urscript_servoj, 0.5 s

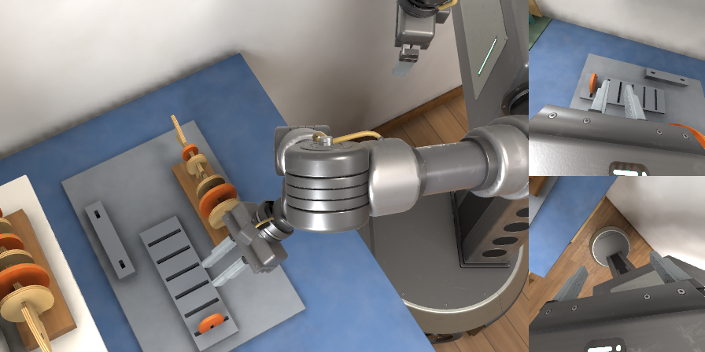R joints 153 -14 -93 101 -67 61 -146, 275 62 388, 1 -23 -97, -9 -97 23, 110. L joints 114 20 -147 124 -73 -47 47, 565 354 131, 69 39 -62, 49 -87 0, 27. Torso joints 721. Base. Camera 495 737 1277, -1 -44 -90, -100 0 1
servoj([2.6716, -0.2519, -1.6263, 1.7673, -1.1719, 1.0614, -2.5426]) # right
rq_move(0) # right
servoj([1.9811, 0.3469, -2.5603, 2.1720, -1.2819, -0.8198, 0.8210]) # left
rq_move(193) # left
set_torso([0.721])
set_base([0.000, 0.000, 0.0000])

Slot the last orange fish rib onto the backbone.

servoj([2.6679, -0.2498, -1.6253, 1.7720, -1.1717, 1.0580, -2.5398]) # right
servoj([1.8615, 0.7225, -2.3698, 2.0804, -1.1768, -0.9404, 0.3092]) # left
rq_move(186) # left
set_base([0.000, 0.000, 0.0002])
